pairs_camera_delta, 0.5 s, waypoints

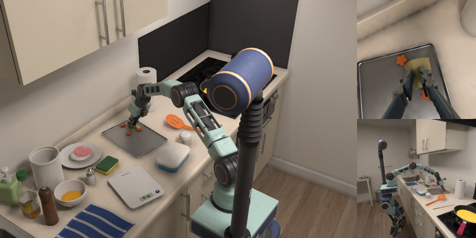R -242 26 2086, -32 58 75, 70 -39 60, 17. Base. Camera 1194, 0 -84 -55

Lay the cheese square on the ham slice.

position x=+1 y=-9 z=-4 rotation rx=-0.2 ry=+0.1 rz=+0.0 grip=-13 | base forward=+0 left=+0 turn_left=+0.0
